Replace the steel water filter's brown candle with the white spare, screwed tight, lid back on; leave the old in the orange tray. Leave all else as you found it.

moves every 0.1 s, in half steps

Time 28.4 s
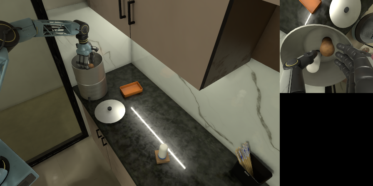C546 R410709523500600500463500407058t500458676i530540678m500540678r470539678e352605428

R501512499500498500500t500506500i500494500m500494500r500495500
R501504499500496500500t500509500i500492500m500491500r500491500
R501500499500492500500t500511500i500490500m500489500r500489500
R500498497500488500500t500512500i500489500m500489500r500489500
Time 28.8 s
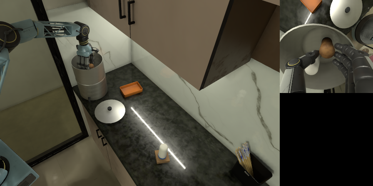C546 R410712523500600500466500406043t500466676i530532678m500533679r470531678e353606429

R499500499500480500500t500512500i500488500m500500499r500489500
R500500497500466500500t500500499i500501500r500489500
R497500494500442500500t500503499i500497499m500496499r500496500
R496500490500422500500t500515495i500490497m500487498r500498499
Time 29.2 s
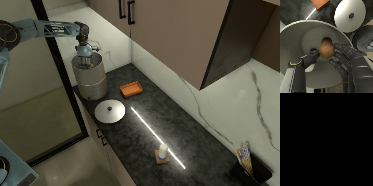C546 R409711522500600500493500400041t500468677i530530679m500533678r470519678e354604428

R497500489500414500500t500527490i500484495m500482496r500494496
R500500489500412500500t500534485i500480493m500479494r500489494
R500498489499412501500t500533486r500491496
R503498489500412503500i500480494
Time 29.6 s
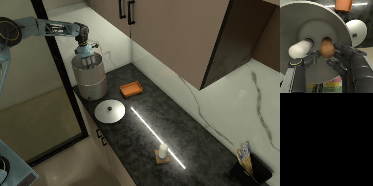C546 R409712520501600499555499417036t500472676i530529678m500532679r470510673e359599425

R504498487501412501500t500531487r500499500e524478487
R506498489501412501500e523482489
R506498489500412500500
R507498490500412503500i500478493m500478494r500502501
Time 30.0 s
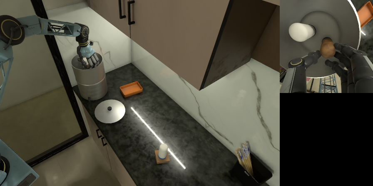C546 R411711519501600500592499461036t500472676i530530679m500532679r470506672e364595423

R510498490500412503500i500477493m500476493r500506502
R511498491500412503500
R511498494500410503500
R510498496500408503500
